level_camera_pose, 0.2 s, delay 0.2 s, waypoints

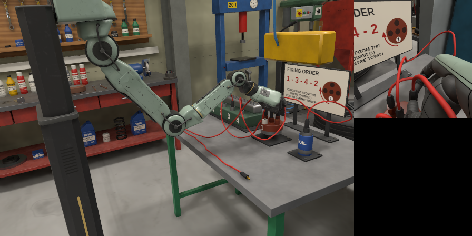R 432 410 1213, 35 81 47, 81 -2 -58, 4, tips 21 39 129, 25 70 131, 8 55 76, -14 52 67. Base. Camera 575, -3 32 95, 100 8 0
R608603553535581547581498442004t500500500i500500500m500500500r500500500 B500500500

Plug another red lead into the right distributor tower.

R611607552537581546581496442000t505527484i505474482m500499500r500500499
